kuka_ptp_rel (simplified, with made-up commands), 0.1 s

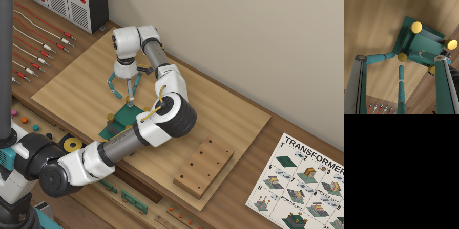R joints -30 145 56 104 -57 79 61, 520 -95 920, 0 0 -100, -99 10 0, 42, tips 0 -28 199, 26 14 199, -21 11 199. Torso joints 162. Base. Camera -334 -824 2343, 51 31 -80, 60 -80 6

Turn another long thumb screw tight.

PTP_REL {A1 -0.18, A2 -0.40, A3 0.25, A4 -0.09, A5 -0.17, A6 0.38, A7 -2.18}
GRIP(42.7)
